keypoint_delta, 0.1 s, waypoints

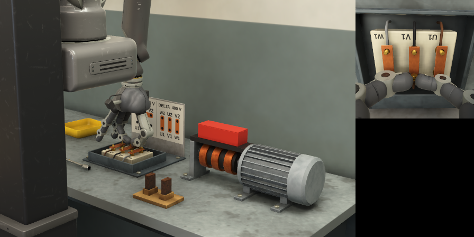R -131 521 1664, -2 100 2, -75 -3 66, 2, tips 0 -15 158, 30 109 169, 0 11 161, -30 105 172. Base. Camera 573, 0 26 97, 100 -1 0

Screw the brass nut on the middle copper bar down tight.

R499500498491500501513500505t500500500i500499500m500498499r500502499 B501500500
